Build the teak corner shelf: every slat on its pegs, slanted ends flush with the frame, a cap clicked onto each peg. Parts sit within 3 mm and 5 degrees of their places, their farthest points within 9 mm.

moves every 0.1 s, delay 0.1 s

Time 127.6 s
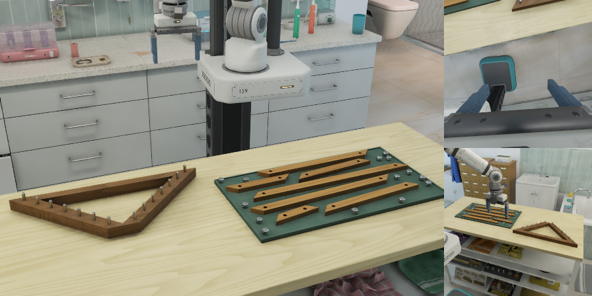C526 R470615621499600501403500474110e514506687

hold
B496500500
B486500500
B476500500
B473500500
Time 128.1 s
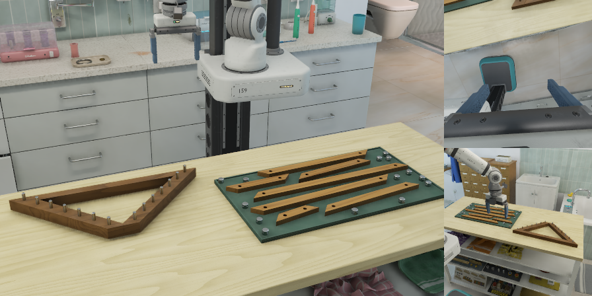C526 R469615624499600501403500474110e513506689

B479500500
B490500499
B497500493
B500500482
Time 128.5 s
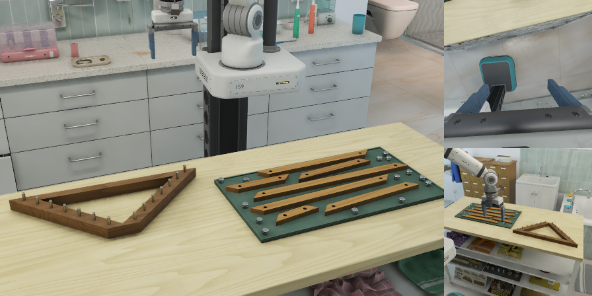C526 R467615631499600500403500474110e511506697

B500500467
R499499502 B500500452
R499500500 B500499437
B500500423
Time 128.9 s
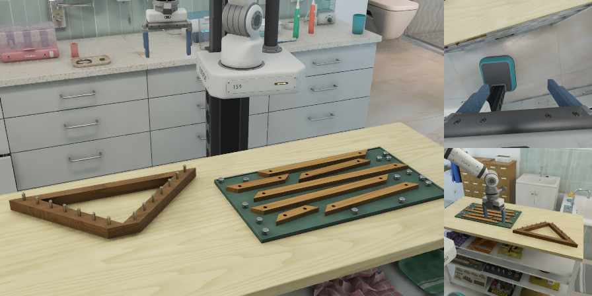C526 R461615634499600501402500480110e510506697

R499500501 B500499411
B500499400
B500499391
R500500500500501500500 B501499384
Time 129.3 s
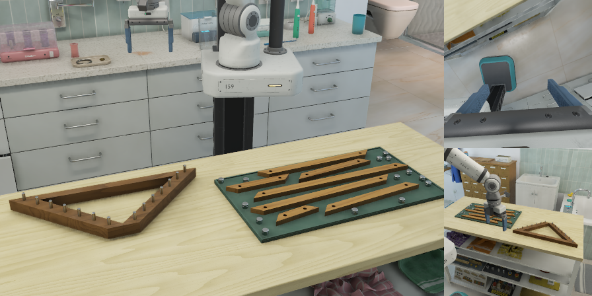C526 R446615646500600501400500497110e505506699

B501499382
R500500501 B501498377
B500498381
B499499384
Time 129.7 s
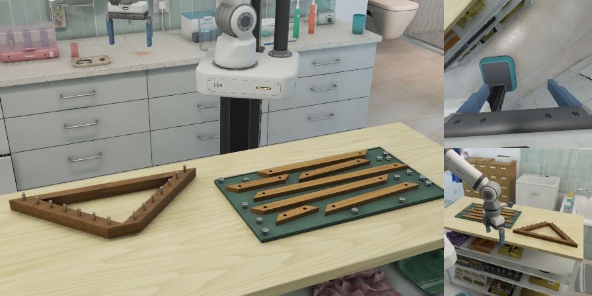C526 R430615664500600501402500521110e499506702

B500497390
B502495401
B499498415
R504499500 B498498425
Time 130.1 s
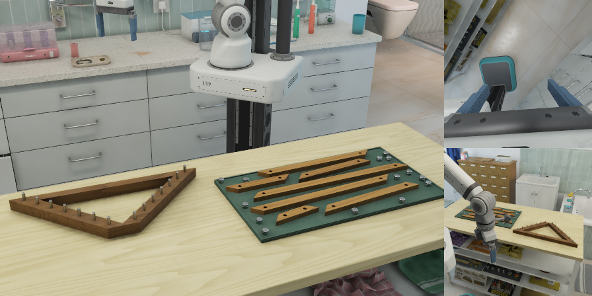C526 R417615684501600501409500542110e494506706

R503498500 B500495441
B499496454
R499501498500499500500 B498497469
B502496481
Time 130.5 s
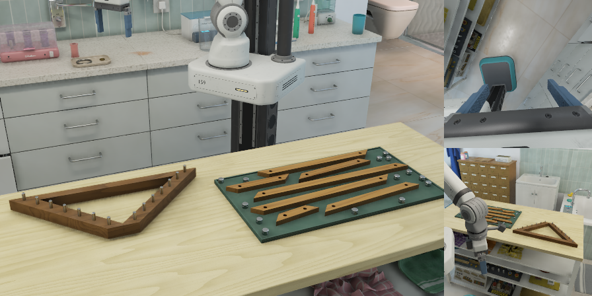C526 R413615696500600501415500552110e492506709

B512495489
R496502498 B523496496
B530498505
R501499498 B530499511
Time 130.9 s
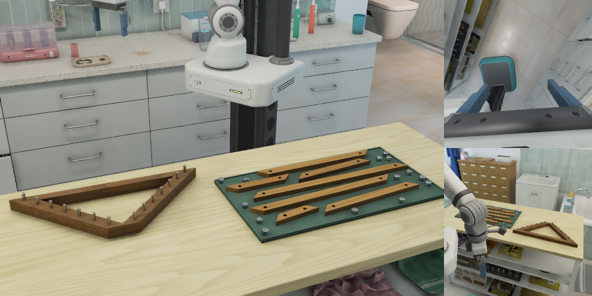C526 R409615696500600501417500556110e488506707

B521499513
B510499514
B503499519
R502499502 B503500526
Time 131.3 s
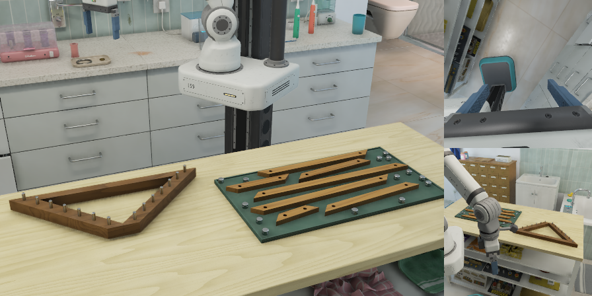C526 R405615688500600501416499555110e483506700

B506500537
B509500550
R500500499 B511500565
B513501579
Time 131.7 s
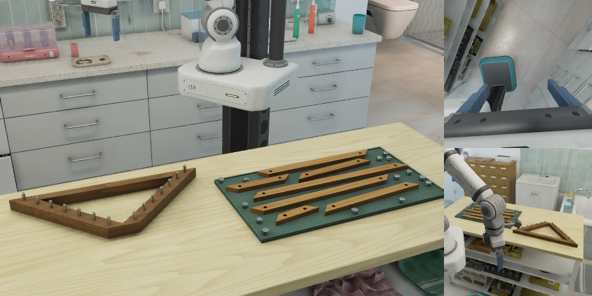C526 R406615680500600501413499550110e483506697

B515502592
R500500499 B517502604
B519503614
R501500499500499500500 B521503620
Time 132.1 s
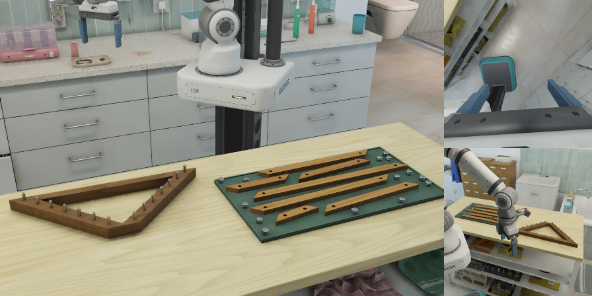C526 R410615659500600501406500535110e484506688

B521504627
B521504631
B521506633
R500500500 B522508627
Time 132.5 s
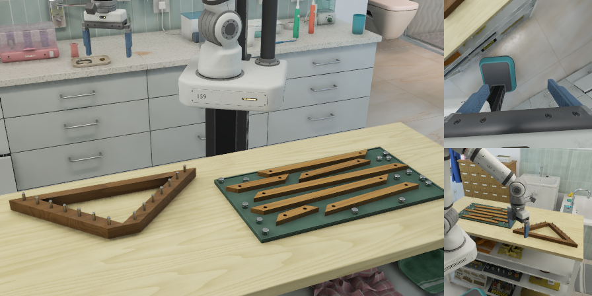C526 R421615630500600501401500511110e486506676

B520507620
B517505612
B518510598
B518512581
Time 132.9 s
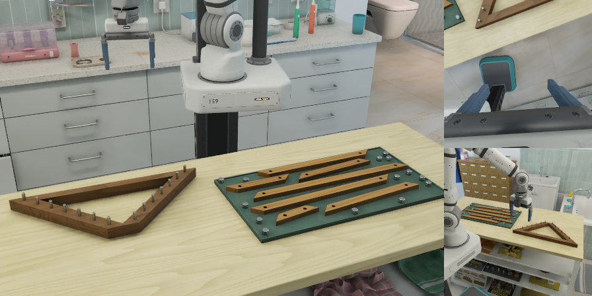C526 R442615603500600500401500484110e492506664

R504500498 B513507564
R492500504 B510509553
B508512536
B504511528
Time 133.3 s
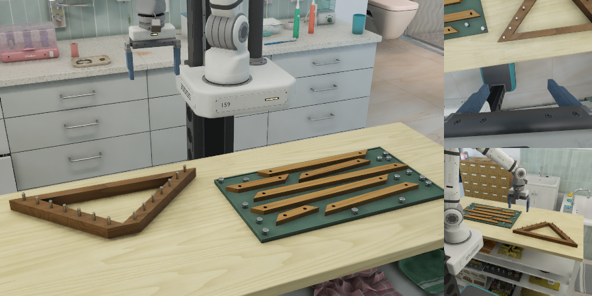C526 R459615587500600500405500467110e499506656

R498500502500501500500 B502511521
hold
R501500500
hold
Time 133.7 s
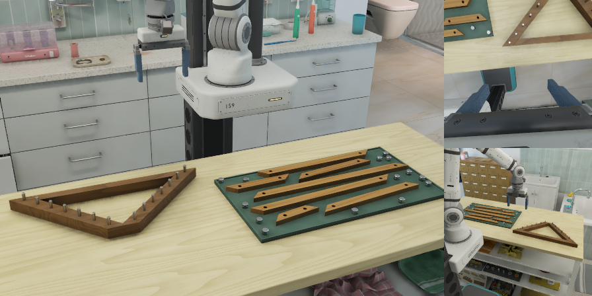C526 R464615584499600501406499465110e501506654

hold
R505506496500503500460 B500500500
R513513491500506500460
R522516484500510500460
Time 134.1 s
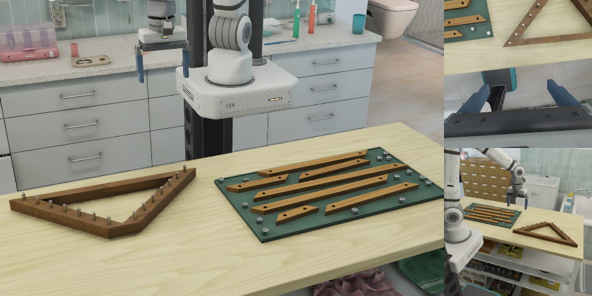C526 R465616583499600501406499467104e501506653

R529515478500514500460
R536513473500518500460
R540512470500520499460
R540511470500520499460
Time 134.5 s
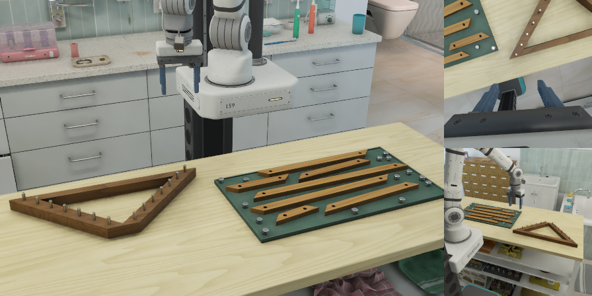C526 R477622574499600501401499487068e501507646

R540511470500520499468
R541511470499520500500
R541512469499521499500
R541512470499521499500
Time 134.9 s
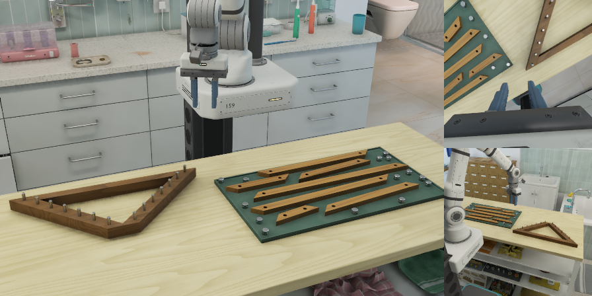C526 R493627562499600501401499514032e504510636

R540513470500520499500
R540514470500520500500
R540516470500520500500
R540517470499520499500
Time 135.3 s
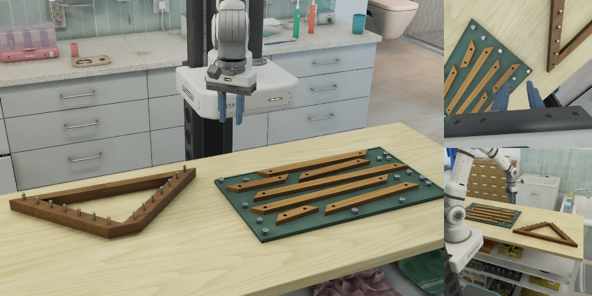C526 R509632550499600501409499542031e508515625

R540519470499520499500
R540521470500521499500
R540525470500520500500
R539529470500520500500
